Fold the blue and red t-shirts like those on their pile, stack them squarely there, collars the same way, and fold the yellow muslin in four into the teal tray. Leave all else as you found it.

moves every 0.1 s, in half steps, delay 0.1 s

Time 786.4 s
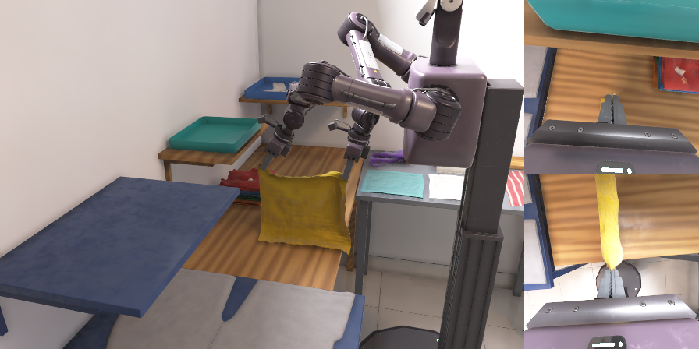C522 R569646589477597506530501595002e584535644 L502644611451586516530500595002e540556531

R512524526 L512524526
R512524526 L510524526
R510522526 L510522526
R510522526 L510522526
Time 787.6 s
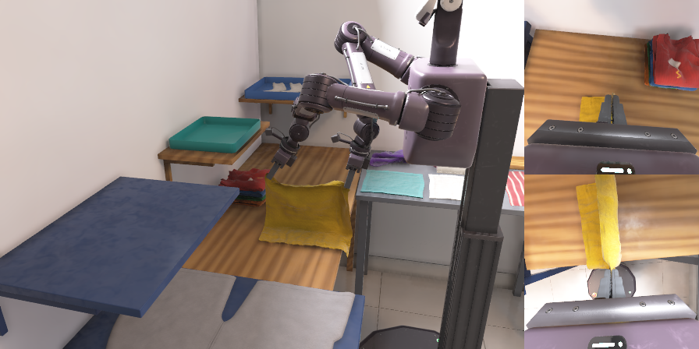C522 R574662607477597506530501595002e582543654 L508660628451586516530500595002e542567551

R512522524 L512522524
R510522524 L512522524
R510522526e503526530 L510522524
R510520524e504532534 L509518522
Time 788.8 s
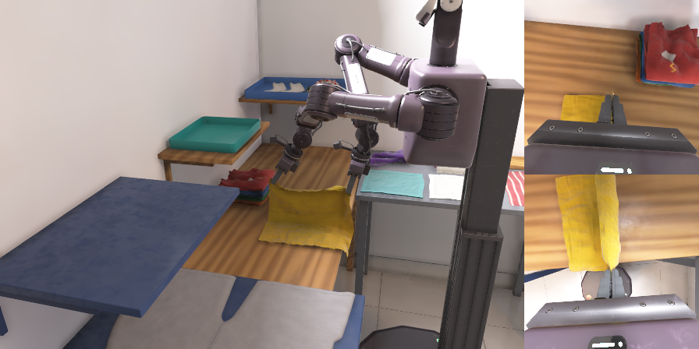C522 R578672618477597506530501595002e583554667 L511670640451586516530500595002e548575563

hold
hold
R500498494 L500498494
hold
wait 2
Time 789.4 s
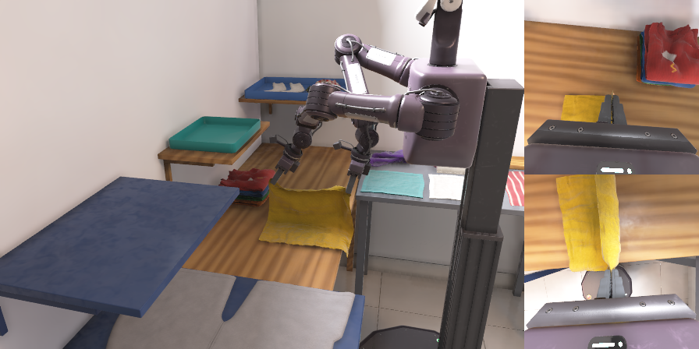C522 R578672618477597506530501595002e583554666 L511670639451586516530500595002e547575562

hold
R501500491502500499500e495510497 L502500493502500499500
R500504487e492520494 L500502487504500499500
R497506482502500499500e489524493 L496506480505500496500
R493508479502500499500e487526492 L494508475507500496500
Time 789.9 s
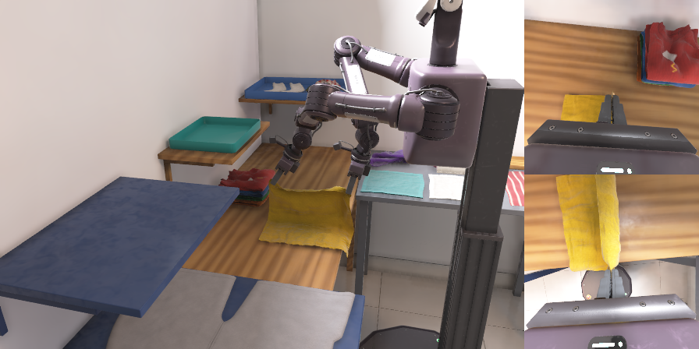C522 R578673617477597507530500595002e582556666 L511670638451586517530499595002e546575561

R496510474504500499500e482524483 L496510472509500495500
R495512470504500499500e480518471 L494512468511500495500
R493512471504500499500 L494512466511500495500
R492512469503500497500 L492510467511500496500
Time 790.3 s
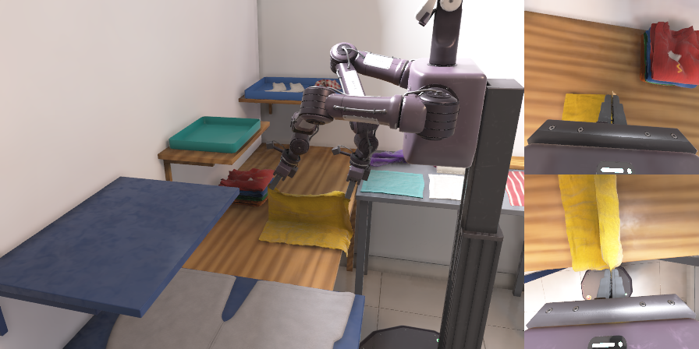C522 R576675612478597509530498595002e578561661 L509673633454586522530492595002e542575552

R495512470 L492512469511500495500
R493512471501500496500 L493512471510502491500
R493512471501500496500 L493512471510502491500
R494512473501500496500 L493514471510500493500
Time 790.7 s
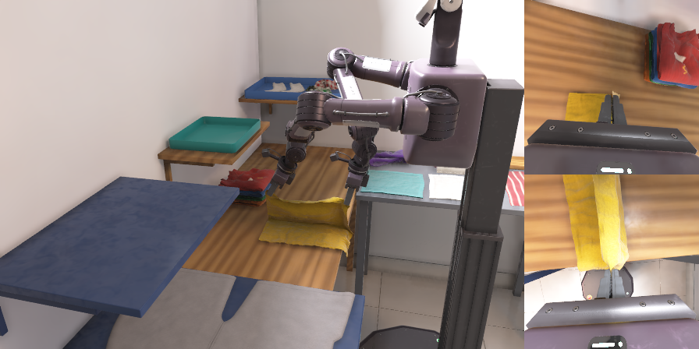C522 R574678606481598511530495595002e574565654 L507676626459586529530483594002e539576542

R494512473503500495500 L493514471510500493500e490506461
R494512473503500495500 L493514471510502491500e493504463
R494514475501500496500 L494516473511504488500
R495516476501500496500 L494518475511504488500
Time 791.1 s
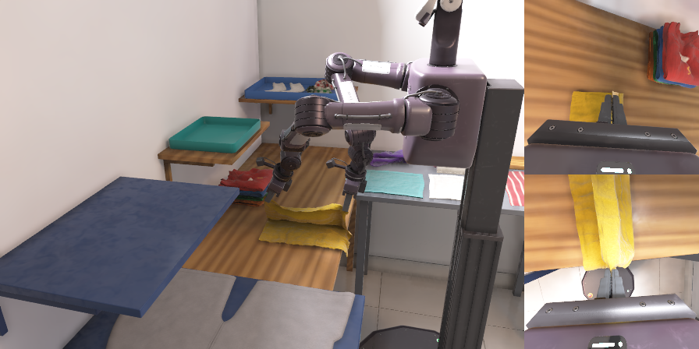C522 R572681600485598512530493595002e572568648 L505679620464586536529474592002e537577532

R495518476501500496500 L494518475509504489500
R495520476501500496500 L495520476508504487500
R495522478501500496500 L495522478510504484500
R496522480500500494500 L495524478510504484500
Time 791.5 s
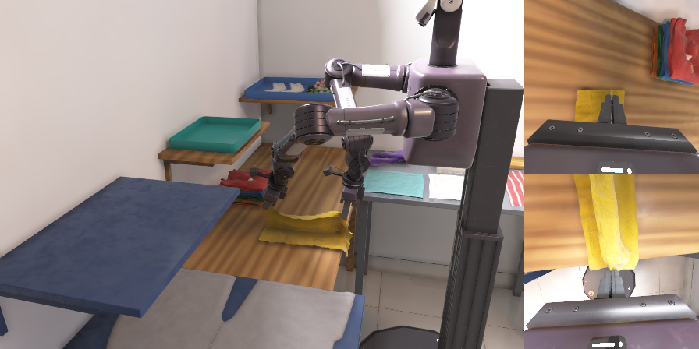C522 R571685594488598513530491595002e571572643 L503684614474586543529464589002e536580524

R498524482500500494500 L494524481508504487500
R497524484501500496500e497528490 L497526482508504487500
R498524486501500496500e500540500 L497526484508506487500
R498526488498502494500 L497526484507506487500
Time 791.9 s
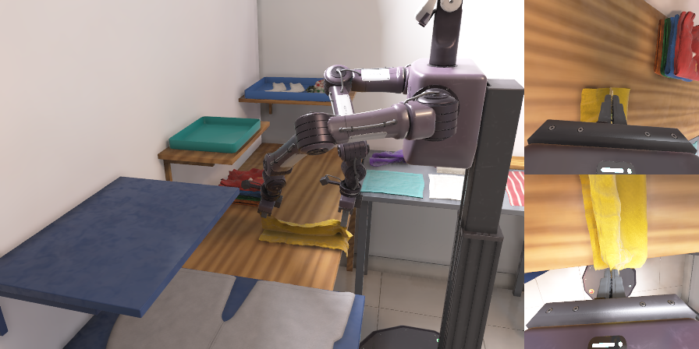C522 R569691590493599513530489595002e570577639 L502689610485585550527455585002e537585519

R499528490498502494500 L500528485506506486500
R499528490499500496500e503534495 L498528488506506486500
R499526490497500497500e504538501 L499528490505506488500
R500524494497500497500e505534503 L500522492505504490500
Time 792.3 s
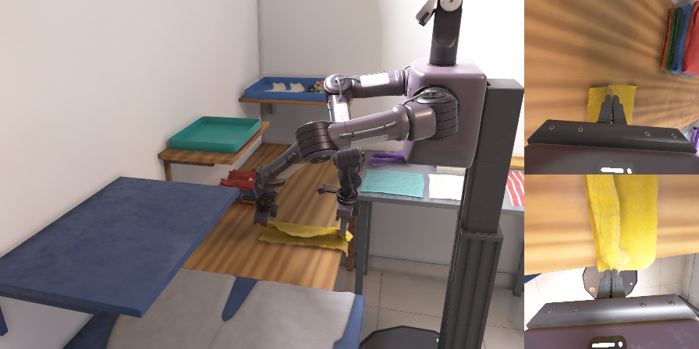C522 R569697587497599513530489595002e570585638 L501696606497584554526448581002e537590519

R499518498e503520503 L501516496504504492500
R502512499499500498500 L503512495
hold
L502500499500500500500
